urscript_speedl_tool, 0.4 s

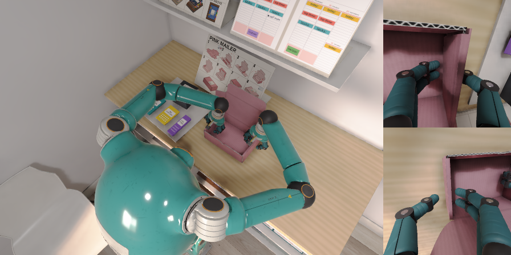R 189 1091 602, -12 99 9, -73 -15 66, 31, tips 0 -25 145, 12 23 146, -12 24 146. L 4 1165 753, -16 98 15, -74 -22 64, 28, tips 0 23 145, 12 -22 146, -12 -22 146. Base. Camera 1190, -8 84 54, 100 9 0

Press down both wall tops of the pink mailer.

speedl(in_tool([0.000, 0.000, 0.000, 0.00, 0.00, 0.00]), a=5) # right
rq_move(192) # right
set_thumb([0.000, 0.000, 0.000]) # right
set_index([0.000, 0.000, 0.000]) # right
set_middle([0.000, 0.000, 0.000]) # right
speedl(in_tool([-0.004, 0.006, -0.013, 0.10, -0.01, 0.00]), a=5) # left
rq_move(191) # left
set_thumb([0.000, 0.001, 0.003]) # left
set_index([0.000, 0.000, 0.000]) # left
set_middle([0.000, 0.000, 0.000]) # left
set_base([0.000, 0.000, 0.000])
